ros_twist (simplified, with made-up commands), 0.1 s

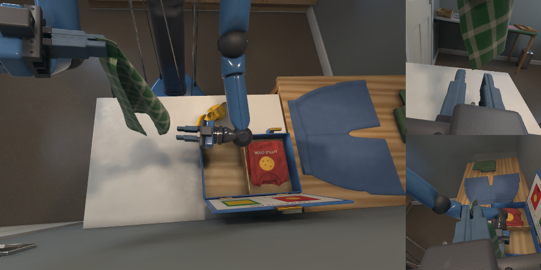R 492 -75 654, -16 95 -27, 99 16 0, 3. L 510 48 239, -12 -99 -8, -99 12 0, 22. Base. Camera 751 64 947, -31 9 -95, 6 100 7

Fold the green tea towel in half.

right_twist: {linear: {x: 0.000, y: 0.000, z: 0.000}, angular: {x: 0.00, y: 0.00, z: 0.00}}
right_gripper: {position: 0.000}
left_twist: {linear: {x: 0.079, y: -0.015, z: 0.080}, angular: {x: -0.07, y: 0.04, z: -0.16}}
left_gripper: {position: 0.022}
cmd_vel: {linear: {x: 0.000, y: 0.000}, angular: {z: 0.00}}
